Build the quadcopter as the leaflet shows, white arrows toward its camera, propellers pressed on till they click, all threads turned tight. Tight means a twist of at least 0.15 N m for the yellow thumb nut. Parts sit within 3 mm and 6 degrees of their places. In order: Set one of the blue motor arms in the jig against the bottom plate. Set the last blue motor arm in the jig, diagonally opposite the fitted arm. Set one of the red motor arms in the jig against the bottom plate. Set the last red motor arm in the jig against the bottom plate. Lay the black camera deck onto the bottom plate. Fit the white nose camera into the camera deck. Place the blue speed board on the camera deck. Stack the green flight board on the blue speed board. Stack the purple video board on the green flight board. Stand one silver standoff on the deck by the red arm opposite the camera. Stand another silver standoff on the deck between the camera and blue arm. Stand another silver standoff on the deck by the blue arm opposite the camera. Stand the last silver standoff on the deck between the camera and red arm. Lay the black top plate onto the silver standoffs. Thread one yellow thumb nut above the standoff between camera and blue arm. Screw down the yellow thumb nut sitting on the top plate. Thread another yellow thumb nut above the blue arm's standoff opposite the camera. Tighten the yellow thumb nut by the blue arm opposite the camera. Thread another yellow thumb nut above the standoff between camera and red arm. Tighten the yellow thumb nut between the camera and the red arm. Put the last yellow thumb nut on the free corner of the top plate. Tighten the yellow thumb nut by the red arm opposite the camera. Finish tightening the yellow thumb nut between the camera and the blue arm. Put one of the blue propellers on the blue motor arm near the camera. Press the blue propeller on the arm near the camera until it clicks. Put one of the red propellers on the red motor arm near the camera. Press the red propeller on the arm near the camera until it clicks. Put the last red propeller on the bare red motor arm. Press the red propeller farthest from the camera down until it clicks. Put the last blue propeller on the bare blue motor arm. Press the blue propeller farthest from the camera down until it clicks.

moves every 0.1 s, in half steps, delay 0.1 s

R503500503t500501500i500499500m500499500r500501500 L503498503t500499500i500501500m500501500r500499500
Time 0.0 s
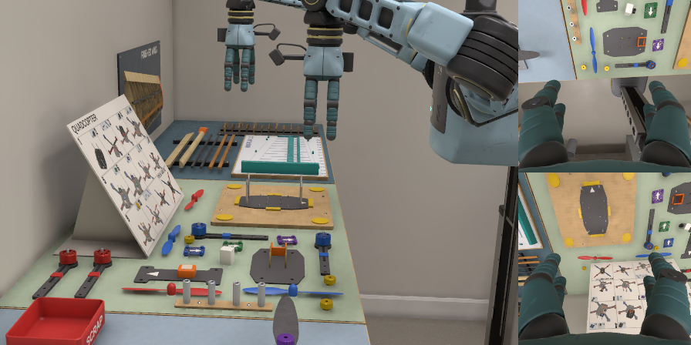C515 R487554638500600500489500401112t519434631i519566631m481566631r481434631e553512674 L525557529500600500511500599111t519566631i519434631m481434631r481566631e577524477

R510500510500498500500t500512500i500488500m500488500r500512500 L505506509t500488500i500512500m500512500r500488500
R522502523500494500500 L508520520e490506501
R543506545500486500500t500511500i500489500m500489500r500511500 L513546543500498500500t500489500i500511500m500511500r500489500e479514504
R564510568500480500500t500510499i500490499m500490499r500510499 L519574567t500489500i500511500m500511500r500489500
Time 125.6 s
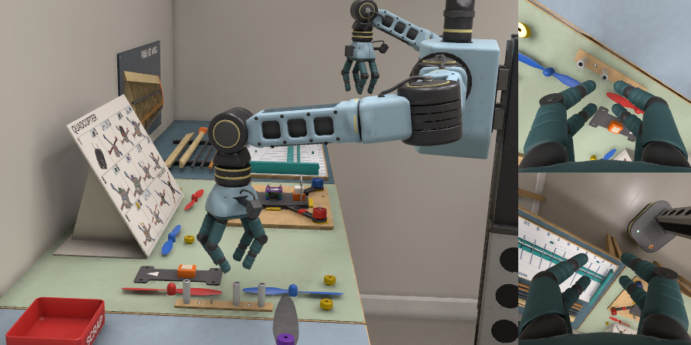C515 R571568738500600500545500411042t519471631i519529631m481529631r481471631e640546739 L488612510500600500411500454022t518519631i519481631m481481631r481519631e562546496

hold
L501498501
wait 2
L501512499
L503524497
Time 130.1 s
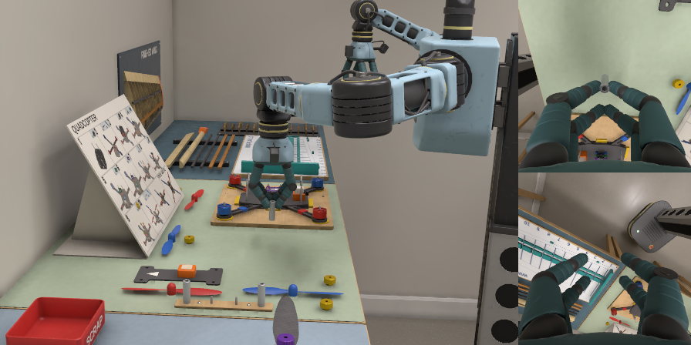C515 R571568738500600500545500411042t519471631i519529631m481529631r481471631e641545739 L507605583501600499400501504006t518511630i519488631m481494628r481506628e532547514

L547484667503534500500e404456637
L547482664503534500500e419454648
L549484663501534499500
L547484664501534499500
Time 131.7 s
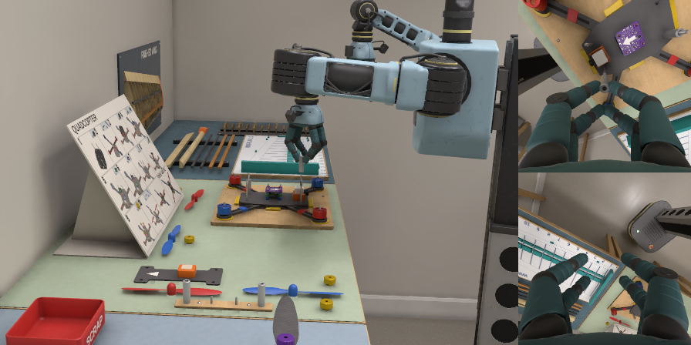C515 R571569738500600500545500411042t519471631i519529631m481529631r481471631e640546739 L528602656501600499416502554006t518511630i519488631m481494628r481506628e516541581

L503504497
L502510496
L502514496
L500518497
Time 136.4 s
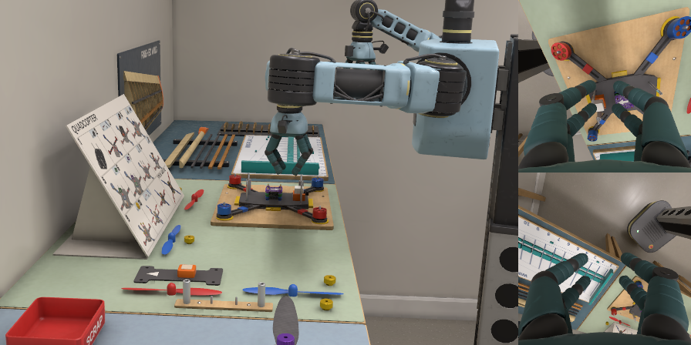C515 R571568738500600500545500411042t519471631i519529631m481529631r481471631e641546739 L513602623502600502401501516021t518519631i519481631m481481631r481519631e516541542

L433512330497440500500e564508360
L433512330497440500500e572510375
L433512330497440500500e577508389
L433510330497440500500
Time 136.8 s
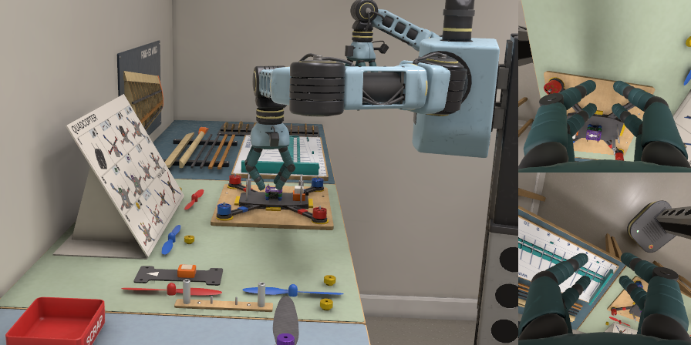C515 R571569738500600500545500411042t519471631i519529631m481529631r481471631e641546739 L502604595501600502402502482021t518519631i519481631m481481631r481519631e527542520

L433510330497440500500
L433510330497440500500
L433512330496440501500
L433512330497442503500
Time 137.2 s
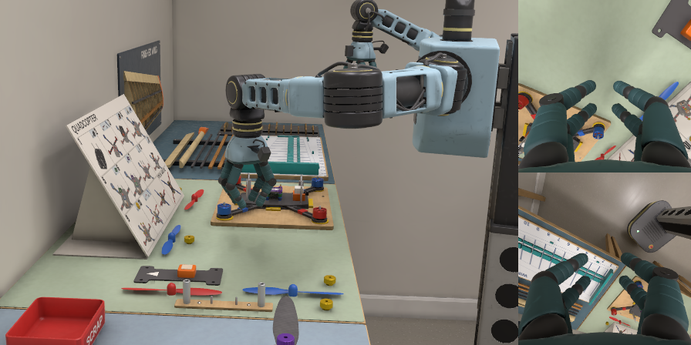C515 R571568738500600500545500411042t519471631i519529631m481529631r481471631e641546739 L490606568501600502413502450021t518519631i519481631m481481631r481519631e540544507

L432510328497442503500
L433510330499440501500
L433510330497440500500
L434512331497440500500
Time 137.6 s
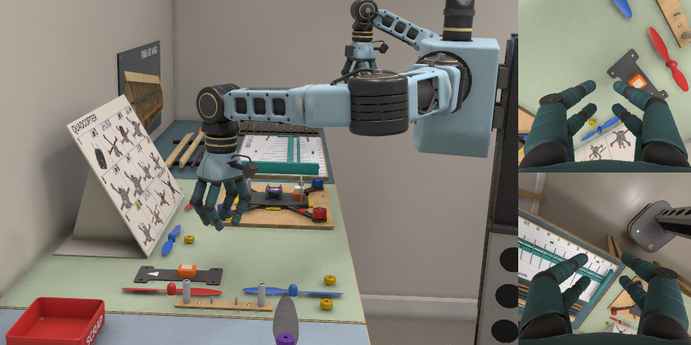C515 R571568738500600500545500411042t519471631i519529631m481529631r481471631e641546739 L478607540501600502435502424021t518519631i519481631m481481631r481519631e545545503

L435512338496444501500
L442516351496448501500
Re497500503 L457520387497460503500e471500519
L473524424497474503500
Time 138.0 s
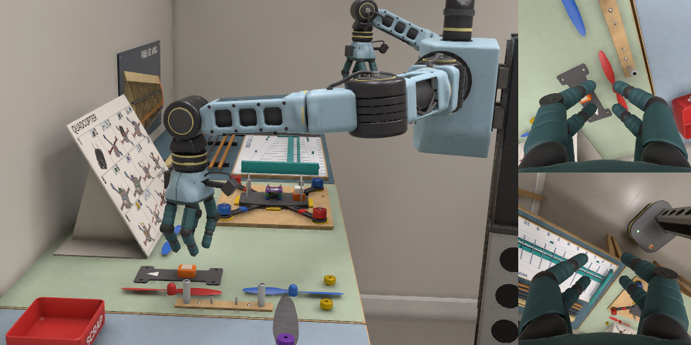C515 R571568738500600500545500411042t519471631i519529631m481529631r481471631e641546739 L467610515501600501461502408021t518519631i519481631m481481631r481519631e542546506

L487516460497486503500
L495508483
hold
hold
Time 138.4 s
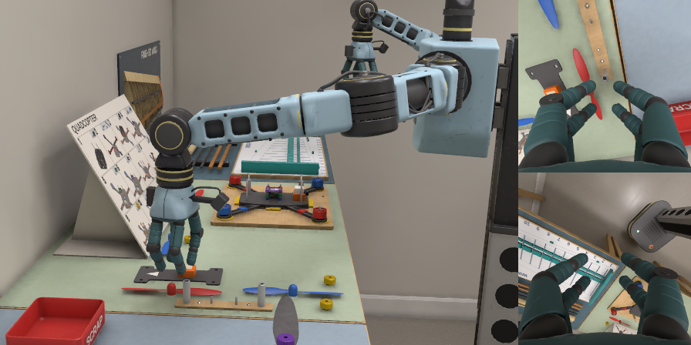C515 R571568738500600500545500411042t519471631i519529631m481529631r481471631e641546739 L465612508500600501469501405021t518519631i519481631m481481631r481519631e541545507

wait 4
L501500501
hold
hold
L503510503
L504522504499500499500
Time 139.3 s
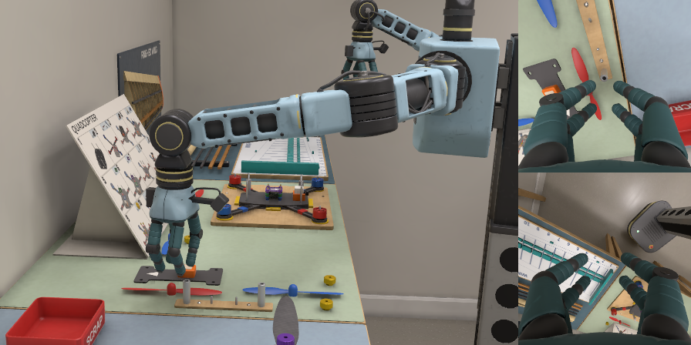C515 R571568738500600500545500411042t519471631i519529631m481529631r481471631e641546739 L464613508500600500469500405021t518519631i519481631m481481631r481519631e540546507

L504534504
L503540503
L503536500
L501528499
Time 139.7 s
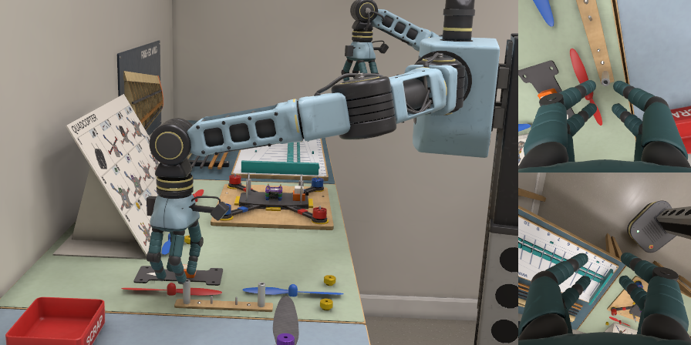C515 R571568738500600500545500411042t519471631i519529631m481529631r481471631e641546739 L465619508500600500469500405021t518519631i519481631m481481631r481519631e539547508

hold
L503506500
hold
hold
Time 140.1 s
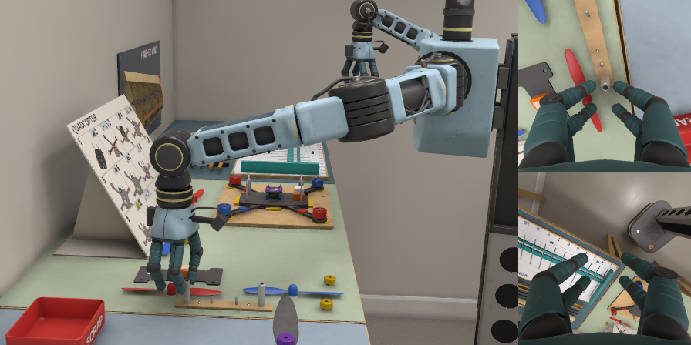C515 R571568738500600500545500411042t519471631i519529631m481529631r481471631e641546739 L465621508500600500469500405021t518519631i519481631m481481631r481519631e539548508

hold
Lt500496500i500505500m500505500r500496500
hold
Lt500496500i500505500r500496500
Lt500496500i500505500m500505500r500496500
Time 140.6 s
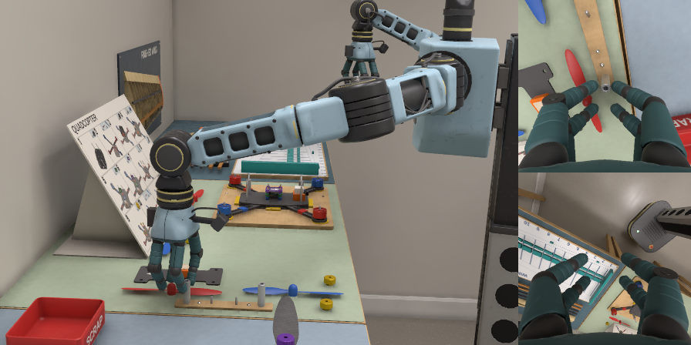C515 R571568738500600500545500411042t519471631i519529631m481529631r481471631e641546739 L465621508500600500469500405014t518515631i519485631m481485631r481515631e539548508

Lt500496500i500505500m500505500r500496500
Lt500496500r500496500
Lt500498499i500504498m500503499r500497499
Lt500496498i500508496m500507497r500493497
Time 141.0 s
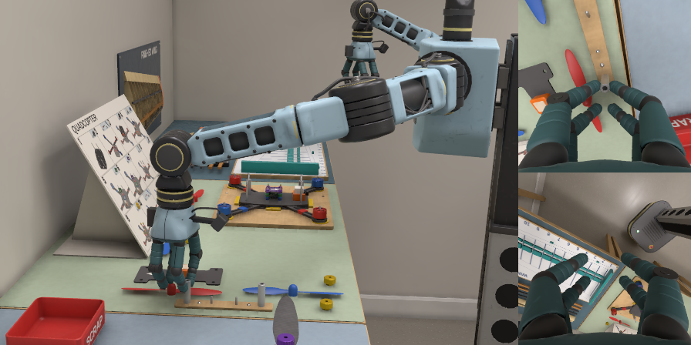C515 R571568738500600500545500411042t519471631i519529631m481529631r481471631e641546739 L465621508500600500469500405008t518512631i519488632m481489631r481511631e539548508

Lt500493497i500513494m500511495r500490495
Lt500493497
Lt500492497i500512495r500493497
hold
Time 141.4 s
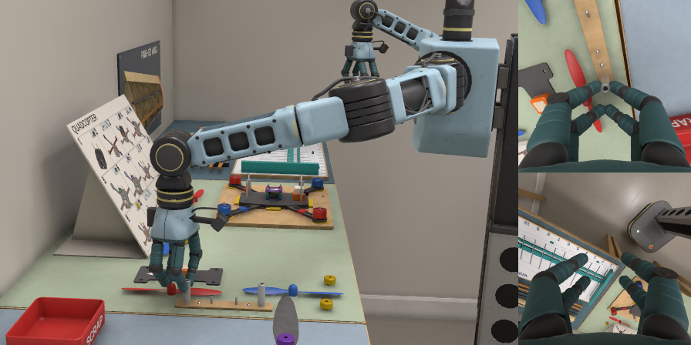C515 R571568738500600500545500411042t519471631i519529631m481529631r481471631e641546739 L465621508500600500469500405006t518512630i519489630m481494629r481507628e539548508

hold
L501482499
L503466506
L509450536500510500500
L516444575500520500500
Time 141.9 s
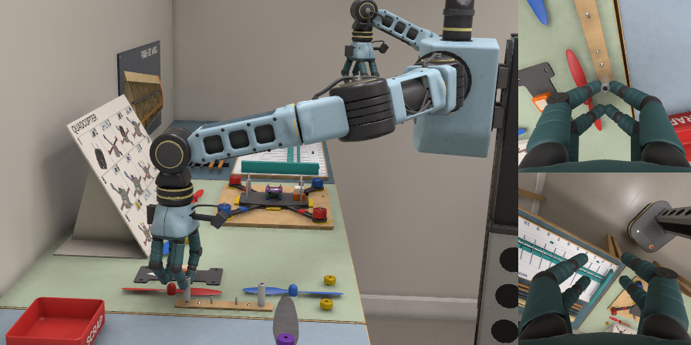C515 R571568738500600500545500411042t519471631i519529631m481529631r481471631e641546739 L465618509500600500469500405006t518512630i519489630m481494629r481507628e540547507

L525452617500532500500
L530462645500540500500
L535474662500544500500
Re499500501 L535478668500546500500e475490518
